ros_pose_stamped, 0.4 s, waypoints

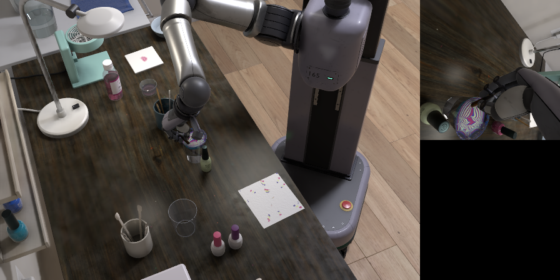R 430 -283 103, -26 19 -95, 20 -95 -25, 1, tips 13 33 103, 20 47 105, 5 46 104, -8 34 53. Camera 1202 167 1120, -59 -28 -76, -38 92 -5
pose: {position: {x: 0.4302, y: -0.2828, z: 0.1034}, orientation: {x: -0.980, y: -0.114, z: 0.120, w: 0.112}}
gripper: {position: 0.0010}
thumb: {thumb_x: 0.0125, thumb_y: 0.0329, thumb_z: 0.1033}
index: {index_x: 0.0196, index_y: 0.0473, index_z: 0.1049}
middle: {middle_x: 0.0051, middle_y: 0.0457, middle_z: 0.1039}
ring: {ring_x: -0.0084, ring_y: 0.0339, ring_z: 0.0530}

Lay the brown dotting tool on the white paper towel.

pose: {position: {x: 0.4489, y: -0.2961, z: 0.1733}, orientation: {x: -0.980, y: -0.114, z: 0.120, w: 0.112}}
gripper: {position: 0.0009}
thumb: {thumb_x: 0.0136, thumb_y: 0.0363, thumb_z: 0.1029}
index: {index_x: 0.0190, index_y: 0.0446, index_z: 0.1043}
middle: {middle_x: 0.0051, middle_y: 0.0442, middle_z: 0.1037}
ring: {ring_x: -0.0084, ring_y: 0.0350, ring_z: 0.0498}
